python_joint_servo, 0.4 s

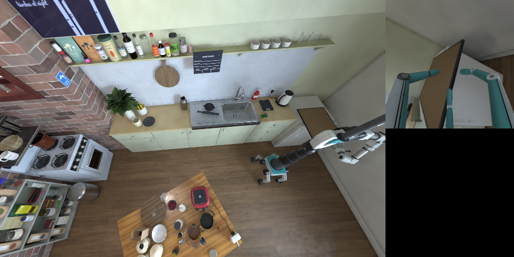R joints -7 76 -107 93 -61 -101 0, 130 -582 46, 84 -45 -30, -23 19 -95, 61, tips 0 -37 200, 32 18 200, -32 18 200. Torso joints 533. Base. Camera -430 1318 1698, 50 -1 -87, -8 -100 -4
arm.servo_j([-0.119, 1.334, -1.866, 1.617, -1.063, -1.768, 0.005])
arm.gripper.move(0.061)
arm.move_thumb(0.000, -0.037, 0.200)
arm.move_index(0.032, 0.018, 0.200)
arm.move_middle(-0.032, 0.018, 0.200)
torso.move(0.533)
base.move(0.000, 0.000, 0.000)

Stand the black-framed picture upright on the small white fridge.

arm.servo_j([-0.114, 1.131, -1.883, 1.267, -1.106, -1.814, 0.053])
arm.gripper.move(0.062)
arm.move_thumb(0.000, -0.038, 0.200)
arm.move_index(0.033, 0.018, 0.200)
